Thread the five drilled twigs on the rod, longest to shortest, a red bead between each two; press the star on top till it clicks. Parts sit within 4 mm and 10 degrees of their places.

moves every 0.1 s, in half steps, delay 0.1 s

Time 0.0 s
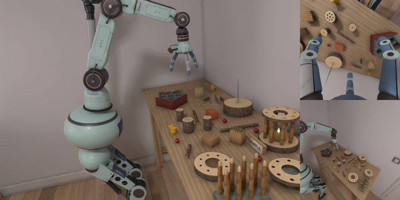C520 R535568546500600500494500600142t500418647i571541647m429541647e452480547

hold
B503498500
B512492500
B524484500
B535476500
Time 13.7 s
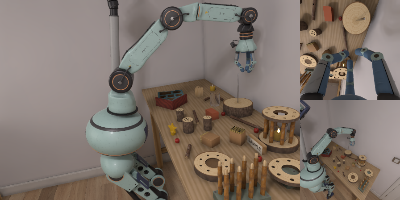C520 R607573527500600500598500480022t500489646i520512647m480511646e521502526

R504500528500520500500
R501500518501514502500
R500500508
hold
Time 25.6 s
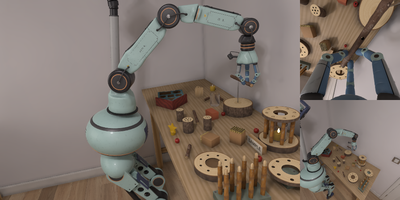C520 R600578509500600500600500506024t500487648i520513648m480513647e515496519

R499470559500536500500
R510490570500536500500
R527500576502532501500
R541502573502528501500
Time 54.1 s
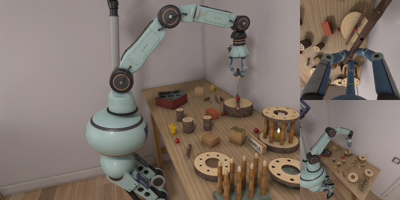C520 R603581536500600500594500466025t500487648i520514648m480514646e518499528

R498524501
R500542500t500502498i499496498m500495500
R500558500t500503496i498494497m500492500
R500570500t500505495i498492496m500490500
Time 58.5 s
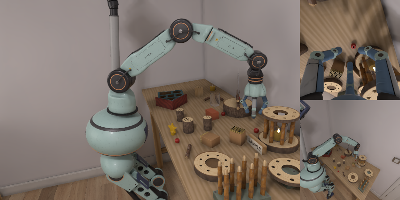C520 R605618490500600500555500417047t500469647i527516647m473516647e530516508

hold
hold
hold
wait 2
R501512502
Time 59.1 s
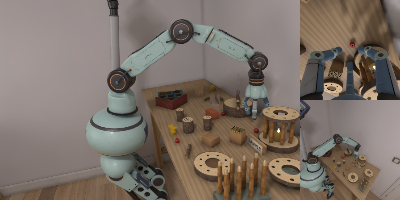C520 R605618489500600500555500416047t500469647i527516647m473516647e530516507

R501528502
R501552504
R501568504
R501566504
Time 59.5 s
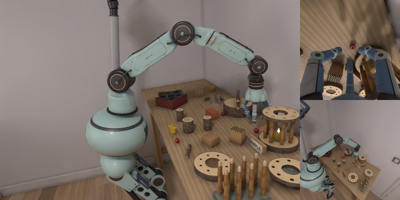C520 R605627490500600500555500416047t500469647i527516647m473516647e533521507

R501554502
R500538500
R500526500
hold
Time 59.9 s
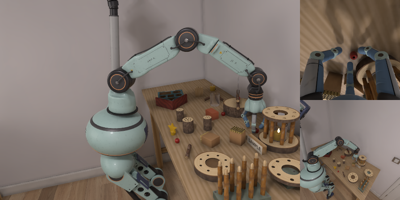C520 R605637490500600500555500416047t500469647i527516647m473516647e535526506

hold
R500500500
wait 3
Rt500504501i498498501m502498501
hold
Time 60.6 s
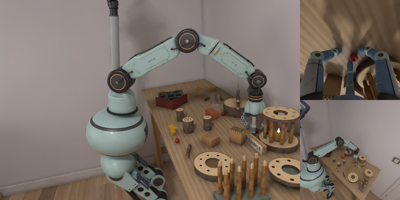C520 R605638490500600500555500416047t500469647i527516647m473516647e535526506

Rt500505500i498498501m502498501
Rt500506499i497498500m504498500
Ri496498500m504498500
Ri496498500m504498500
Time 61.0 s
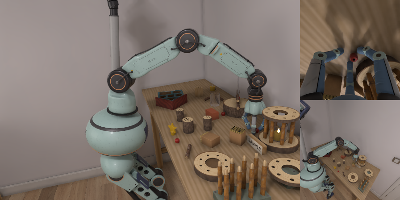C520 R605638490500600500555500416037t500476647i524514648m476514648e535526506

Ri496498499m504498499
Ri495498499m505497499
Ri496498499m505497499
Ri496498499
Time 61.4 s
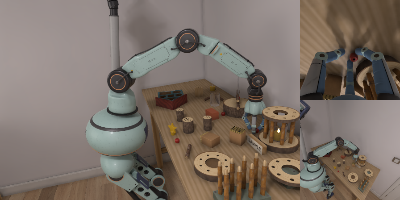C520 R605638490500600500555500416029t500477647i520511647m481511647e535526506

Ri496498499m505498498
Rm506498498
R500498500i495499499m507499497
R500488500i494500499m507500498
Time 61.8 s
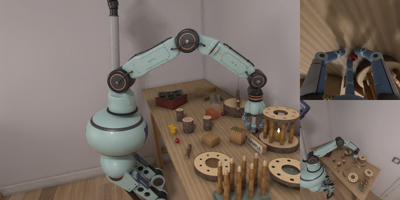C520 R605638490500600500555500416027t500477646i520510647m482509647e535526506

R499472502
R500446506i492501498m507501498
R500426515500498500500
R503418537500486500500
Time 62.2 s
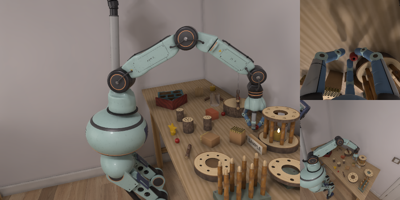C520 R605629491500600500555500416027t500477646i519512648m483510647e532520508

R505416559500476500500
R504422570501472502500
R503422574501470502500
R505426574500472500500
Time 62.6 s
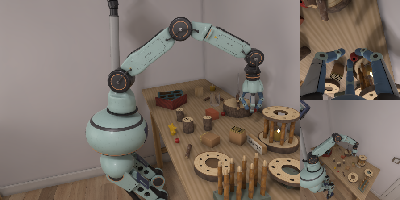C520 R606612504500600500569500427027t500477646i519512648m483510647e527511515

R506424577500472500500
R504424576501472502500
R506424575501472502500
R506424575500472500500
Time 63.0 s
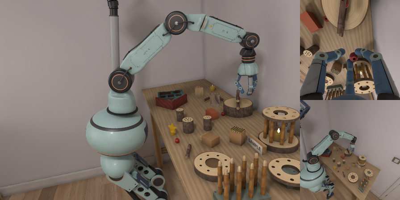C520 R607595520500600500583500444027t500477646i519512648m483510647e524505523

R505426574500472500500
R504430570500474500500
R504440562501480502500
R502456543501486502500
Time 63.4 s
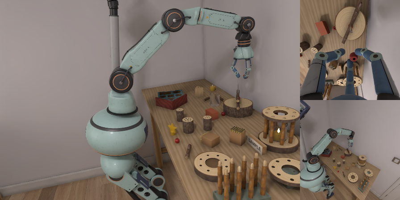C520 R608579536500600499592499461027t500477646i519512648m483510647e522504529

R504474526502490499500
R501490512
hold
hold
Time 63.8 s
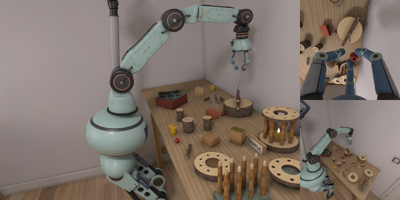C520 R608574541500600500594500467027t500477646i519512648m483510647e522504531

hold
hold
R494504508
R489508518
R485512527
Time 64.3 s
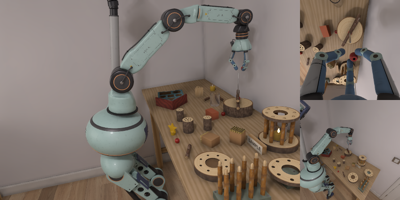C520 R608575542500600500594500467027t500477646i519512648m483510647e521503531

R484516530
R489518520
R496520507
R498522501
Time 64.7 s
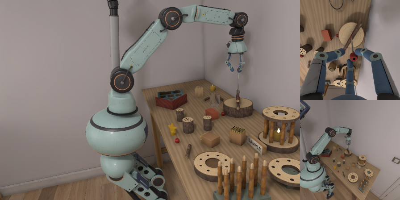C520 R605578547500600500594500467027t500477646i519512648m483510647e520502533

R500518500
R500510500
hold
hold
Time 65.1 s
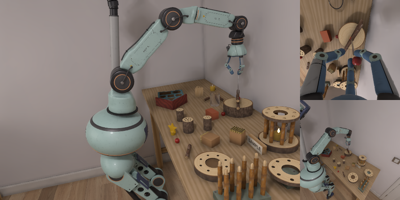C520 R605581547500600500594500467021t500477646i513512646m489510645e520502533

hold
hold
hold
hold
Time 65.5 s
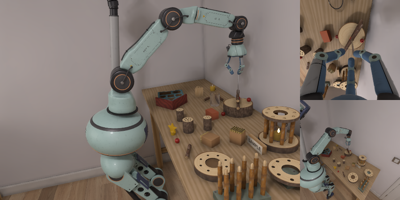C520 R605581547500600500594500467020t500477646i513512646m489510645e520502533

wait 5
Rt500504500i503501499m495499500
hold
Rt500504500m495500501
Ri504501500m495502501
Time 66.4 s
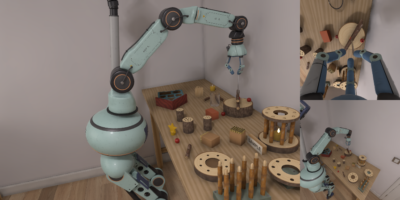C520 R605581547500600500594500467021t500481647i515512645m485509645e520502533

Ri505501501m495502501
Rt500501500i506501501m496502501
Ri505501501m496502501
Rm496502501
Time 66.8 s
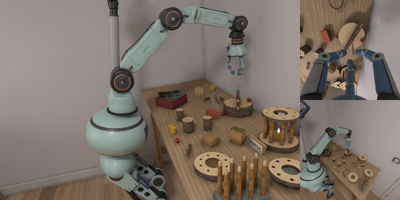C520 R605581547500600500594500467027t500483646i520513646m481511646e520502533

hold
Ri501500500
hold
hold
R500488500
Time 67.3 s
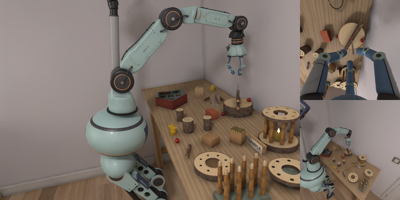C520 R605581547500600500594500467030t500483646i523514646m477513647e520502533

R502474499
R504468501500496500500
R510466499500490500500
R514476498498480501500
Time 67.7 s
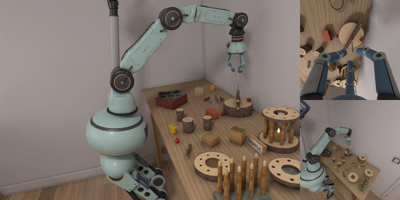C520 R605576547500600500595500469030t500483646i523514646m477513647e520502533

R516490499500470500500
R519498501500466500500
R522498498500466500500
R524500497500466500500
